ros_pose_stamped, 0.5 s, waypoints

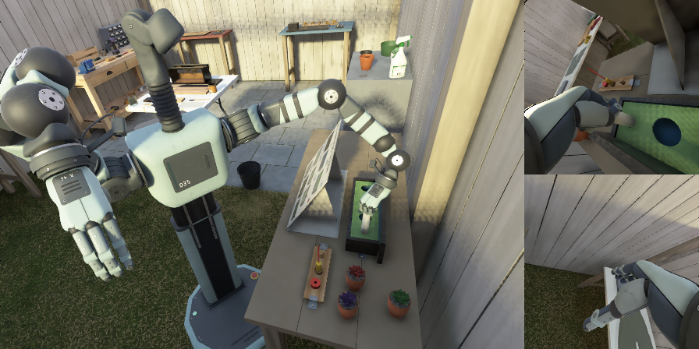R 497 -212 1396, 0 0 -100, 100 0 0, 81, tips 13 -10 103, 18 89 104, 3 90 105, -11 90 102. L 425 439 978, 0 -1 -100, -3 100 -1, 0, tips 29 -54 85, 17 -35 53, 5 -34 51, -9 -31 49. Base. Camera 857 -151 1693, -71 37 -60, 53 84 -12
right_pose: {position: {x: 0.4972, y: -0.2118, z: 1.3955}, orientation: {x: -0.707, y: -0.707, z: 0.000, w: 0.001}}
right_gripper: {position: 0.0806}
right_thumb: {thumb_x: 0.0126, thumb_y: -0.0103, thumb_z: 0.1033}
right_index: {index_x: 0.0177, index_y: 0.0890, index_z: 0.1043}
right_middle: {middle_x: 0.0033, middle_y: 0.0896, middle_z: 0.1053}
right_ring: {ring_x: -0.0105, ring_y: 0.0899, ring_z: 0.1022}
left_pose: {position: {x: 0.4252, y: 0.4389, z: 0.9777}, orientation: {x: 0.015, y: -1.000, z: 0.004, w: 0.002}}
left_gripper: {position: 0.0000}
left_thumb: {thumb_x: 0.0293, thumb_y: -0.0544, thumb_z: 0.0853}
left_index: {index_x: 0.0173, index_y: -0.0353, index_z: 0.0534}
left_middle: {middle_x: 0.0052, middle_y: -0.0338, middle_z: 0.0508}
left_ring: {ring_x: -0.0085, ring_y: -0.0314, ring_z: 0.0494}
base: {forward: 0.0000, left: 0.0000, turn_left: 0.000}

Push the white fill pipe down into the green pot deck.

right_pose: {position: {x: 0.4980, y: -0.2108, z: 1.3957}, orientation: {x: -0.707, y: -0.707, z: 0.001, w: 0.000}}
right_thumb: {thumb_x: 0.0125, thumb_y: -0.0103, thumb_z: 0.1033}
left_pose: {position: {x: 0.4238, y: 0.4396, z: 0.9506}, orientation: {x: 0.017, y: -1.000, z: 0.002, w: 0.007}}
left_thumb: {thumb_x: 0.0287, thumb_y: -0.0547, thumb_z: 0.0853}
left_index: {index_x: 0.0174, index_y: -0.0353, index_z: 0.0533}
left_middle: {middle_x: 0.0045, middle_y: -0.0335, middle_z: 0.0557}
base: {forward: -0.0001, left: 0.0000, turn_left: 0.000}
